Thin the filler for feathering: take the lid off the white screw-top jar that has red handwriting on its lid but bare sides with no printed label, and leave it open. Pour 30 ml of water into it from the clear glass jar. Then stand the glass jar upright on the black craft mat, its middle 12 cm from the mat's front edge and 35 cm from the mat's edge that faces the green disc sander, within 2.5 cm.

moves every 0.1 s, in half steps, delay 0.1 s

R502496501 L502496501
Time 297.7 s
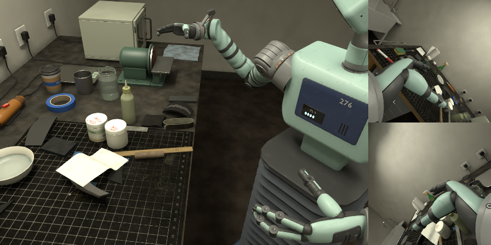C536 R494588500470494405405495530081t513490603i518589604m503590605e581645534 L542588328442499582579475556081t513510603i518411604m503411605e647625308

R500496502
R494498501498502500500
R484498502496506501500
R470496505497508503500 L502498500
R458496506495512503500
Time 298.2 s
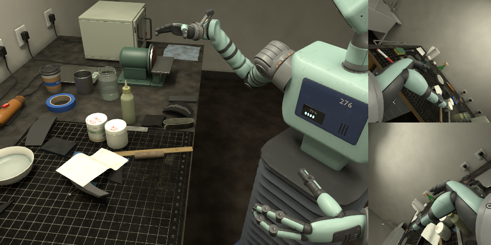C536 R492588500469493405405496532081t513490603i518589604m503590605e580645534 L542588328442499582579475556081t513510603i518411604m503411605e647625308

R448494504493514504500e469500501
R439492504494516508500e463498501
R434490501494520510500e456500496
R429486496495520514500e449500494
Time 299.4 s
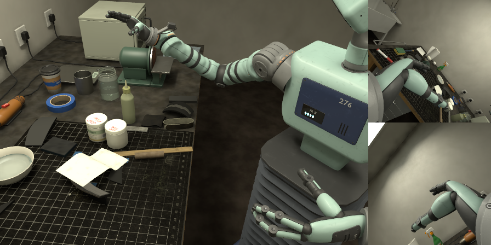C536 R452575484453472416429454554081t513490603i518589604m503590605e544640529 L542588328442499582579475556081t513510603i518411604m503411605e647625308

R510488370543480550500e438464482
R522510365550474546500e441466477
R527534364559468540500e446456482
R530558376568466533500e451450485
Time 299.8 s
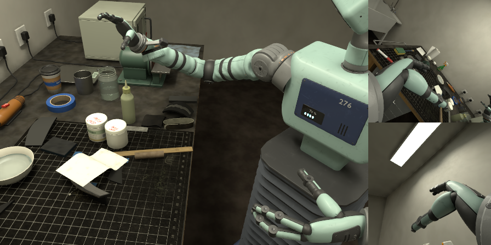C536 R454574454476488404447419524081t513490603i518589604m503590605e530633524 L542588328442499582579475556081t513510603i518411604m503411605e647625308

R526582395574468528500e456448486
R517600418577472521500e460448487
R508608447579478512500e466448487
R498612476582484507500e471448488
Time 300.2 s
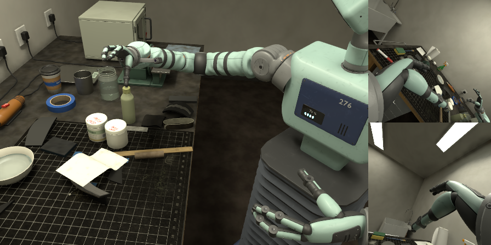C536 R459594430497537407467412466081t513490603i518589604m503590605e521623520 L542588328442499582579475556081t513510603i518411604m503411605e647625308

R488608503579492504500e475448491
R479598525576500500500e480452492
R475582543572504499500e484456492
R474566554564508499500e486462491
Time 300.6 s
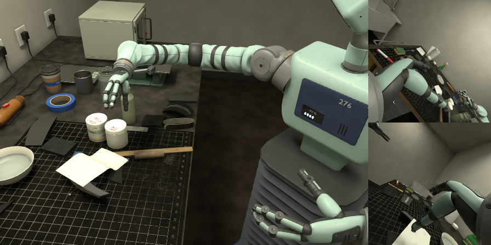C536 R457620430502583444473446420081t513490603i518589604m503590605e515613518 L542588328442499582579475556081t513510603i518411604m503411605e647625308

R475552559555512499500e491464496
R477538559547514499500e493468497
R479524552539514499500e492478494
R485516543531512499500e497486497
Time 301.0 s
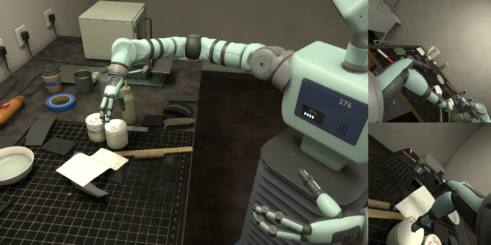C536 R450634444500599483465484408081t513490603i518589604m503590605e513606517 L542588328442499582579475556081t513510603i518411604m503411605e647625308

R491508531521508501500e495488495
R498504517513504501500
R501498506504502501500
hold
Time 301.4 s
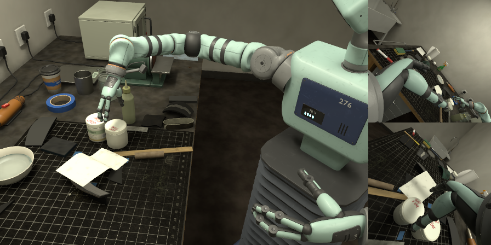C536 R447637452500600500459500409081t513490603i518589604m503590605e513603517 L542588328442499582579475556081t513510603i518411604m503411605e648625308

hold
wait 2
R504492499
R506492499
hold
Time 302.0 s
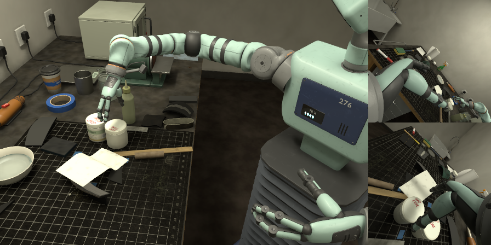C536 R447637452500600500459500409081t513490603i518589604m503590605e513603517 L542588328442499582579475556081t513510603i518411604m503411605e647625308

R504496501
hold
hold
R502508500
R502524500
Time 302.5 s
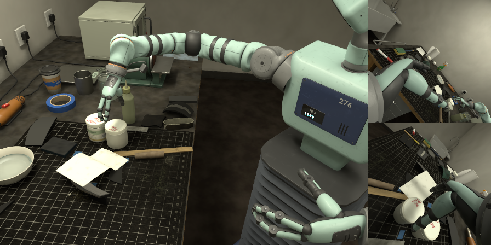C536 R448636452500600500459500409081t513490603i518589604m503590605e513602517 L542588328442499582579475556081t513510603i518411604m503411605e647625308

R502536501
R502542501
R502538500
R504534499
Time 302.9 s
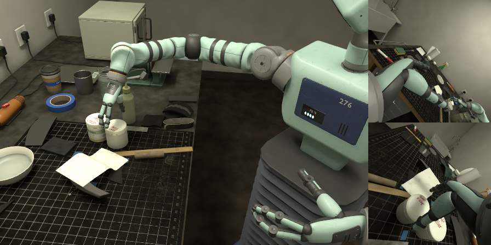C536 R448644452500600500459500409081t513490603i518589604m503590605e513606517 L542588328442499582579475556081t513510603i518411604m503411605e647625308

R504526501
R504518501
R502510500
hold
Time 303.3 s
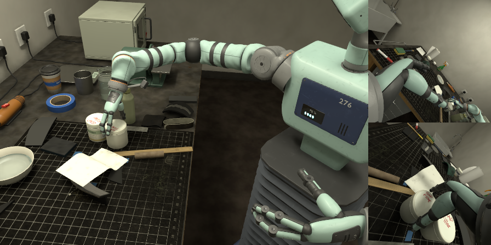C536 R448651452500600500459500409081t513490603i518589604m503590605e514610517 L542588328442499582579475556081t513510603i518411604m503411605e647625308

hold
Rt500501500i500499500m500499500
Rt500506501i500494501m500493500
Rt500511501i500489501m500488500
Rt500514501i500486501m500488500
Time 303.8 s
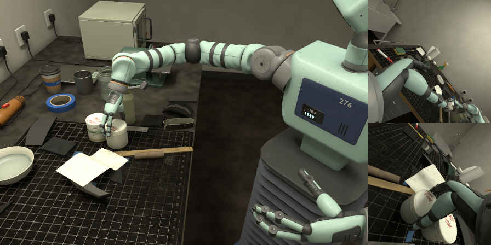C536 R448652452500600500459500409080t513493604i518585605m503586605e514610517 L542588328442499582579475556081t513510603i518411604m503411605e647625308

Rt500507500i500495500m500497500
Rt500511501i500494501m500499500
Rt501524500i499486501m500496500
Rt502534498i499478501m500491500
Ri499478500m500490500
Rt502533496i499474499m500488499
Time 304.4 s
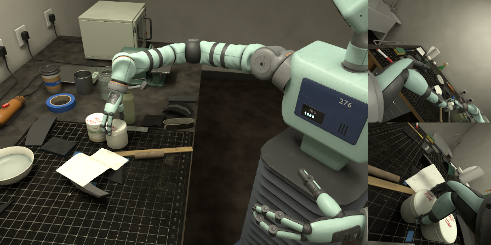C536 R448652452500600500459500409065t513502605i518580606m503579605e514610517 L542588328442499582579475556081t513510603i518411604m503411605e647625308

Rt502533495
hold
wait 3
R506480499 L497506515498498500500
R507460496 L489518531498496499500
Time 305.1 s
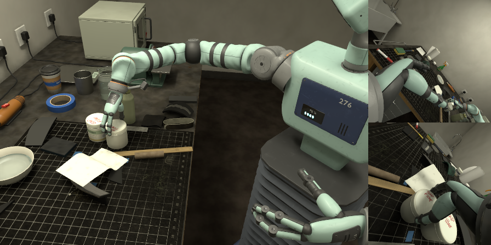C536 R448651452500600500459500409064t513502605i518579606m503578605e514610517 L542588329442499582579475556081t513510603i518411604m503411605e648625308

R516446488500496500500 L482526545495496495500
R530438479500492500500 L476532555492494494500
R550444459500484500500 L473542566489488490500e463516509
R567458443500478500500 L469548575489484488500e448526514
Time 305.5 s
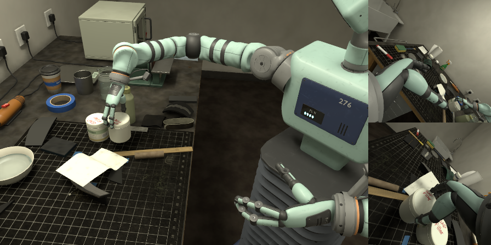C536 R452640448500600500463500407063t512502605i518579606m503577605e513605518 L536596339438506579575475561081t513510603i518411604m503410605e645626308

R577476434500476500500 L468550580487484489500e437530521
R580488432500476500500 L468548582485482487500e429532529
R580496432498474499500 L468550582483482488500
R579504434498474499500 L470552581483484490500
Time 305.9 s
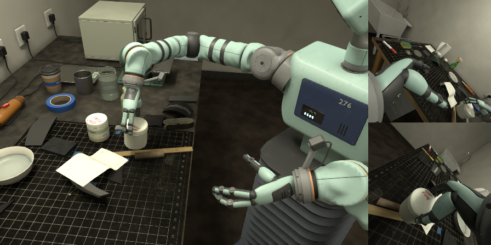C536 R468637433499600501481501402062t512502605i518579606m503576605e512603516 L528608357430520569564475573081t513510603i518411604m503410605e631633313

R574512437500476498500 L470554581482488494500
R565518444500478498500 L469554579481492496500e436548569
R553526455498480500500 L469556577483496498500e448552576
R541534466498484500500 L467558576484502500500
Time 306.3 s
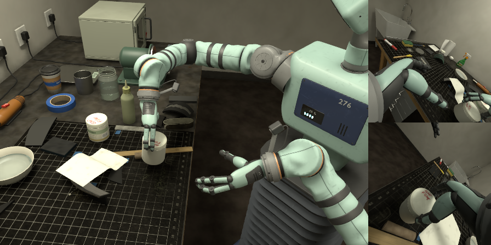C536 R483641420500600501498501400062t512502605i518579606m503576605e509608510 L520621375426532559557483580081t513510603i518411604m503410605e616642326

R528534479500490500500 L464562574482508502500
R518534490500494500500 L463564570482514502500
R509528496 L462564565486516503500e475500526
R505518497 L459566559488516503500e475496524
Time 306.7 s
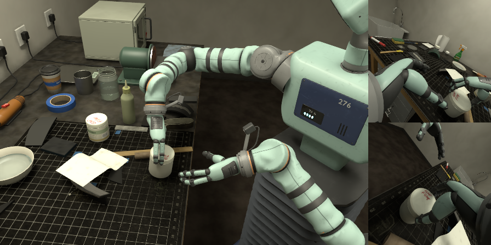C536 R488650416500600500505501400062t512502605i518579606m503576605e508614507 L511636391430539560563495578081t513510603i518411604m503410605e608648338

R503506497 L455566554490514502500e472498531
L456564549497510503500e471502536
R504500501t504533495m501492499 L459558543500506502500
L461552536500502500500
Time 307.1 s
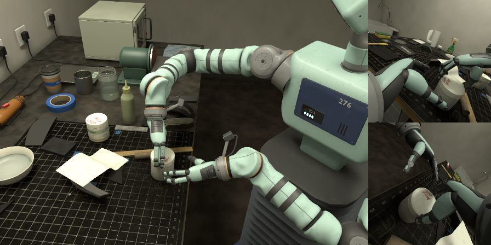C536 R488651416500600500505500400062t512502605i518579606m503576605e508615507 L501651404434540563569500572081t513510603i518411604m503410605e602648345

L467542533
L470536530e477496540
L473526525e472484529
L476518522e470478521
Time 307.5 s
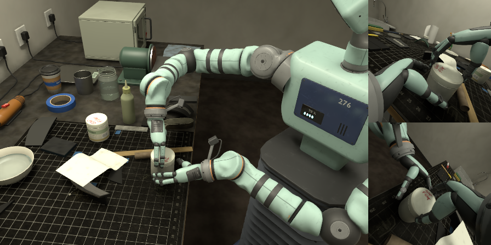C536 R488651416500600500505500400062t513502605i518579606m503576605e508615507 L493661412434541564570500572081t513510603i518411604m503410605e597649355

L481512517e473480517
L489506513e480484513
L495502505
hold
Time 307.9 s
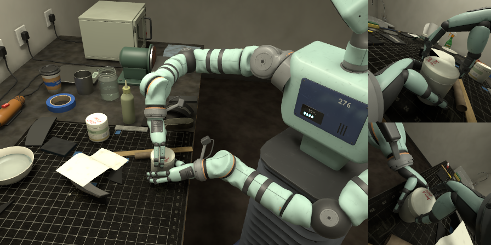C536 R488651416500600500505500400062t513502605i518579606m503576605e508615507 L488664416434540564570500572081t513511603i518411604m503410605e592645359

hold
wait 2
L502494500
hold
L504494499t500498501
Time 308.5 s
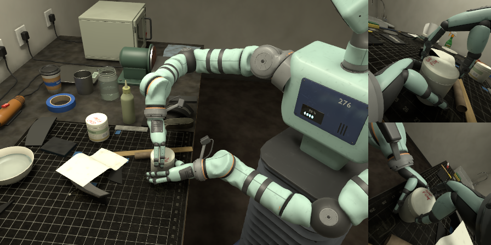C536 R488651416500600500505500400062t513502605i518579606m503576605e508615507 L488664415434541564570500572081t512511603i518411604m503410605e592645359

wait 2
Lt501499500
Lt501500500i500505501m500506500
Li500511501m500511500
Lt500501500i500512501m500512500
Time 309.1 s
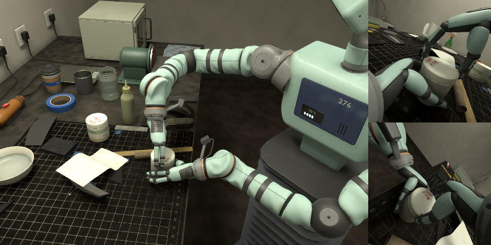C536 R488651416500600500505500400062t513502605i518579606m503576605e508615507 L488663415434541564570500572081t513510603i518412605m503412605e592645359

Li500511500m500512500
Lt500489502i500500501m500499500
Lt500478503i500504501m500501500
Lt501467502i499512501m500503500
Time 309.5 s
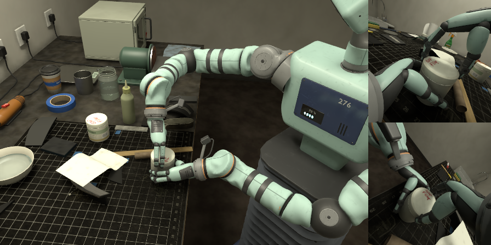C536 R488651416500600500505500400062t513502605i518579606m503576605e508615507 L488663415434541564570500572072t513509604i518425606m503424605e592645359

Lt502463498i499519499m500509499
Li499519499
Lt502466496i500520498m500509499
hold
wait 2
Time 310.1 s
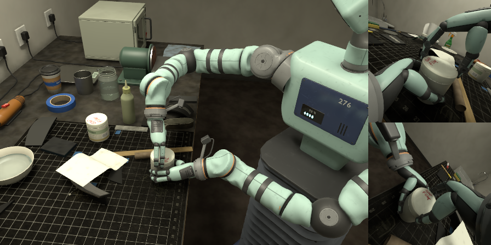C536 R488651416500600500505500400062t512503605i518579606m503576605e508616507 L489663416434541564570500572063t513500605i518425606m503424605e592645359

hold
R502496500500500500500
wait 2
R504496501
Rt504533496i498474498m502492500
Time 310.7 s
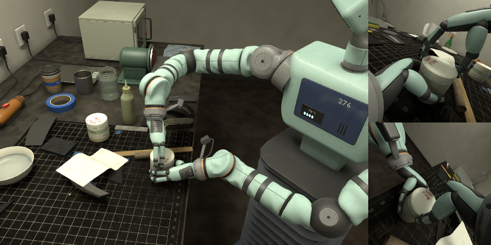C536 R487651416500600499505499400062t512503605i518579606m503576605e508616507 L488663416434541564570500572063t512500605i518425606m504423605e592645359

R504496499500500500500
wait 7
Rt503528497i498478499m501493499
Rt501512500i499491501m500497500
Rt500499500i500501500m500501500
Rt500499500
Rt500498500i500501500m501502500 Lt503467497
Rt500498500i500502500m501502500
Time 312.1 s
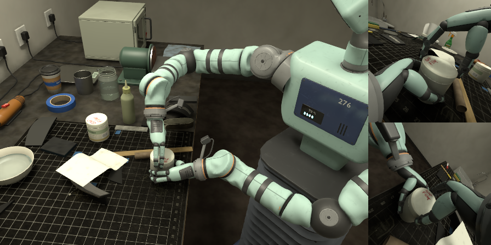C536 R487651416500600499505499400066t512500605i517581605m503578605e508616507 L488663415434541564570500572063t512499605i518425606m504423605e592645359

Rt501496500i500504500m500505500
Rt501495500i500504500m500507500
Ri500502500m500505500
Rt500498500i500499500m500502500
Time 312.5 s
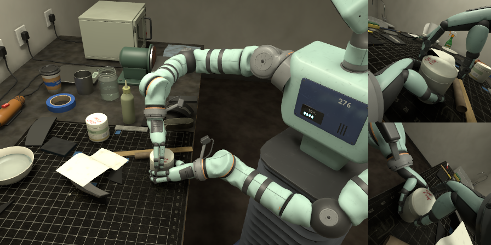C536 R488651416500600499505499400075t513496605i517586605m504583605e508616507 L488664415434541564570500572063t513499605i518424606m503423605e592645359

hold
R504498501i500499500
R507502503502500500500
R510500500
R512498497
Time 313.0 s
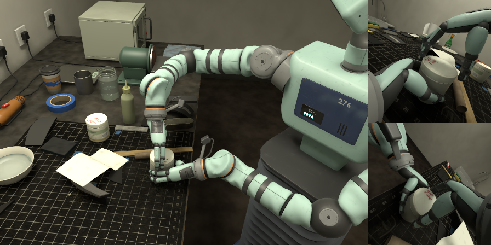C536 R488652416500600500505500400078t513494605i517585605m504585605e508616507 L488664415434541564570500572063t513499605i518424606m503423605e592645359

hold
hold
Rt500502500i500497500m500499500
Rt500507500i500492500m500493500
Rt500511500i500489500m500488500
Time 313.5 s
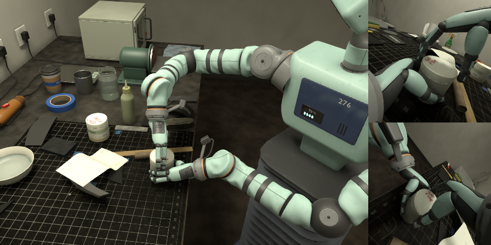C536 R489652416500600500505500400075t513496605i517583605m504584605e508616507 L488664415434541564570500572063t513499605i518424606m503423605e592645359

Rt500505501i500497501m500499500
R504496501t500516502i500490502m500499500
Rt501529500i500482502m500495500
Rt502532498i499478500m500491499
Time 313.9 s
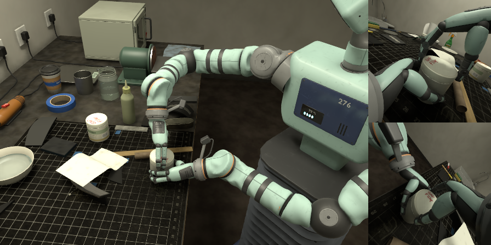C536 R489652416500600500505500400067t512501605i518580606m503580606e508616507 L488664415434541564570500572063t513499605i518424606m503423605e592645359

Rt502531496i499476499m500489499
Lt503468497i499521498
Rt502531497
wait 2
R504496499500492500500
R504496499500482500500 L504496499500502500500e492488492
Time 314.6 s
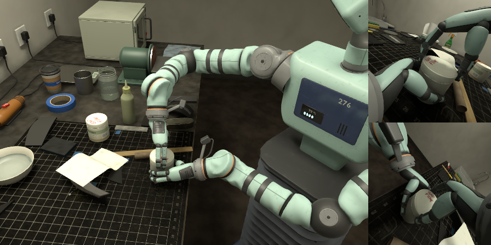C536 R489652416500600500505500400064t512502605i518579606m503579605e508616507 L488664415434541564570500572063t513499605i518425606m503423605e592645359

R502496500500468500500 L501496498500504500500
R502496500500452500500 L501496498500506500500
R504496501500434500500t497531497m502491500 L501496498500510500500
R504496501500420500500t495530497 L503496495500512500500
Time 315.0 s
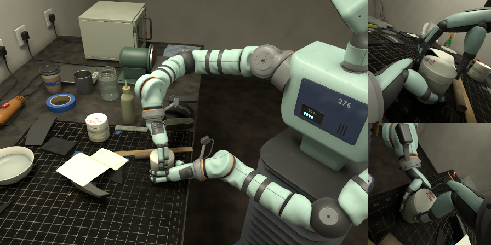C536 R489652415500600500529500404064t518503606i516580605m502579605e506615504 L488664416436541565571500570062t514499605i517426605m503424605e591643358

R504496501500408500500t491528497i502474500m503490500 L503496493500512500500
R505496503500398502500t489528496 L503494493502514500500t499469497i500519499
R505496503502396501500 L501496494502516500500
R502496501502398501500t499528497i500475500m502488500 L503496495500516500500
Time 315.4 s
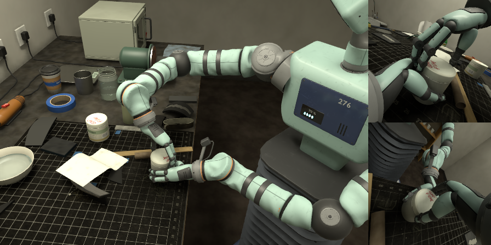C536 R489652415500600499582500443064t511504605i517581605m502581605e500611491 L488664416441541569576500565061t514498605i517426605m503424605e590641355

R502496501500396502500 L503496497500514500500
R502496501500398502500t507529498i499477500 L503496497502514500500
R504496501500398502500 L503496497500514500500
R504496501500398502500t508530498 L503496497500512500500
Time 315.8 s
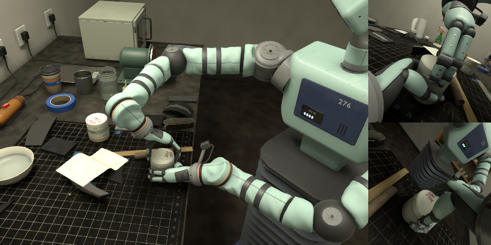C536 R489652415500600500599500517064t506503605i518579606m504580606e496601474 L488663416448540575582500557061t513498605i518426605m504424605e589638352

R504496501502398500500 L503496495500512500500
R505496503502398500500 L503496495500514500500
R505498503500398502500t505532497m501491499 L503498495500514498500t500470497m501509499
R503498503500398500500 L501496496500512500500
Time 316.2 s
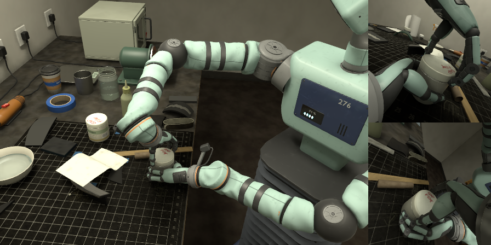C536 R489651415500600500558500581065t511501605i518578606m504578606e496589461 L488663416455540580587500549061t514498605i518426605m503424605e587634350

R503496503502398500500 L501496496500512500500
R505498503502398500500e506468499 L503496495500512500500
R504498501502398500500i499481499m500493499 L503496495500512500500
R504496501500398500500 L503496493500512500500t498470497
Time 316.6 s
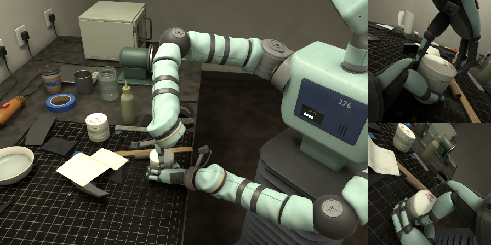C536 R489651415500600500484500599065t513500605i518577606m504577606e498580459 L488664416463541584591500541060t514498605i518426605m504424605e585630349

R505496503500398500500 L503496495500514502500
R505496503500398500500 L503496495500514502500
R504496501500398500500 L505496495498512500500
R504496501500398500500t500535497m501494500 L503496495498512500500
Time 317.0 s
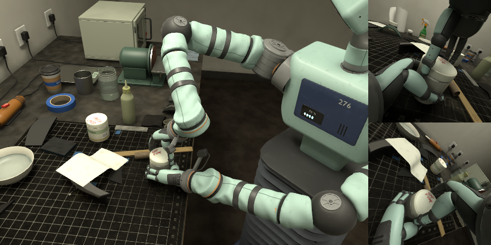C536 R489651416500600500419500559065t515500605i517577606m503577605e499573467 L488663416471540587595500531060t513498605i518425605m504424605e583626349

R504498501500398500500 L503498495500512500500
R504498501500398500500 L503498497500512500500
R504498501500398498500t498533497 L503498497500512500500
R506498501500398498500 L503498497500512500500
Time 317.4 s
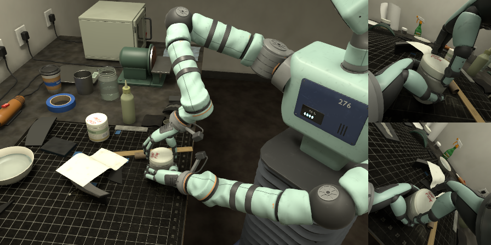C536 R489651416499600501401499485064t516501605i518578606m504578606e501572484 L488663416479541589597500523060t513497605i518425605m504424605e581622350

R506498501500398498500 L503496497500514502500
R507498503499400496500t496531497i499477500m501491500 L503496497500514502500
R506496501497414497500 L503496495500510502500
R506496499497434497500t496529497i499475500m501489499 L503494495499508502500
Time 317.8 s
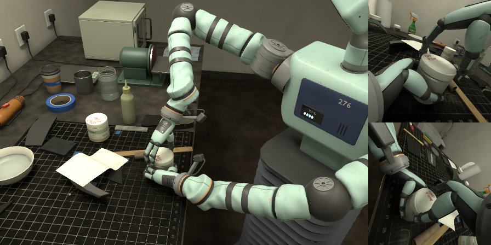C536 R489651416499600502440501420064t515504606i518581605m503580606e506573500 L488664417488540591599499514061t513498605i517425605m504424605e579619353

R504496499497462497500
R504496499498486499500
hold
hold
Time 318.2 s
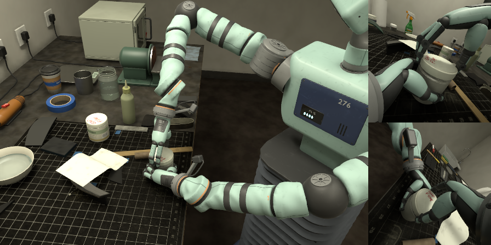C536 R489650416499600500468500405064t512504605i518581605m504580605e507572502 L488663416491541591599500510060t513497605i517425605m504424605e579619353

hold
R504496501
R506492501
R506488499t500529497
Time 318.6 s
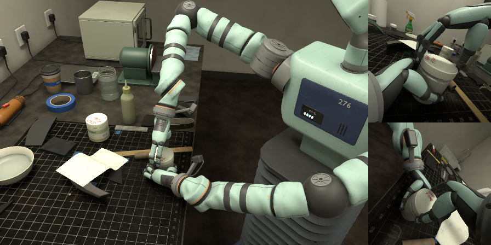C536 R489650416499600500468500405064t512504605i518581605m504580605e508572502 L488663416491541591599500510060t513497605i518425605m504424605e579619354

R504486499 L503498497
R504488499
R504488499t503529497
hold
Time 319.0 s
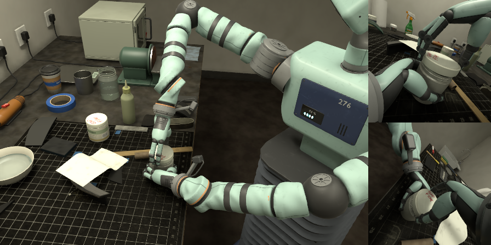C536 R489648416500600500468500405064t511503605i518580605m504580605e508572503 L488663416491541591599500510060t512497604i518425605m504424605e579619353

Lt502471497i499521499m499510499
L504496501500500500500
hold
R504494501 Lt501475499i500518500m500509500
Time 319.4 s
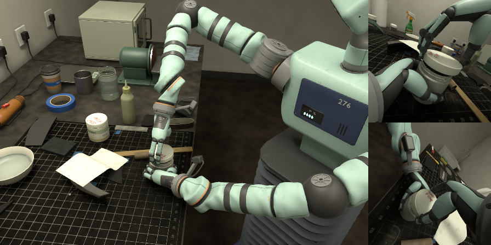C536 R489648416500600500468500405064t512502605i518579606m504580605e508572503 L488663416491541591599500510060t512497604i517425605m504424605e579619353

R503482505 Lt500490501i500507501m500504500
R501466512500502498500 Lt500501500i501500500m501500500
R495462532500510500500t504530497i498477500 Li500499500m500499500
R490466554500520500500 Lt500501500i500499500m500498500
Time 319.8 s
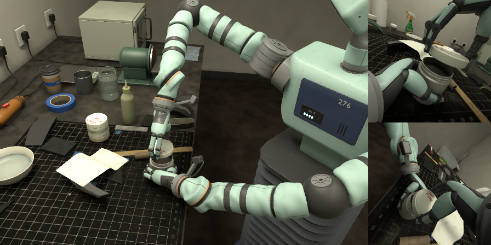C536 R488643418500600500466500406064t512502605i518579606m504580605e510571505 L488663416491541591599500510064t512500604i518424606m504423605e579619353

R485476574500526500500 Lt500501500i500498500m500497500
R480488589502530500500 L504496499t500503500i500496500m500495500
R481502593502532500500 L506492490t501509499i500492500m500491500
R480514591502534500500 L507484478t501510498i500491499m500491500
